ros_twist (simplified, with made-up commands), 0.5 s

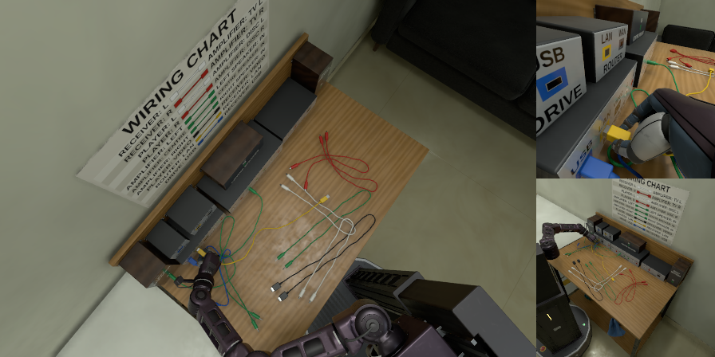R 351 -601 39, 12 -54 -83, -97 -25 2, 3, tips 12 28 104, 13 50 106, 6 38 53, -9 36 47, -19 35 43. Base. Camera 183 -435 1240, -15 -19 -97, -79 61 0

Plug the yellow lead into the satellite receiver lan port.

twist: {linear: {x: 0.004, y: -0.007, z: 0.000}, angular: {x: 0.00, y: 0.00, z: 0.00}}
gripper: {position: 0.000}
thumb: {thumb_x: 0.003, thumb_y: 0.013, thumb_z: -0.010}
index: {index_x: 0.004, index_y: -0.012, index_z: -0.012}
middle: {middle_x: 0.000, middle_y: 0.000, middle_z: 0.000}
ring: {ring_x: 0.000, ring_y: 0.000, ring_z: 0.000}
little: {little_x: 0.000, little_y: 0.000, little_z: 0.000}
cmd_vel: {linear: {x: 0.000, y: 0.000}, angular: {z: 0.000}}
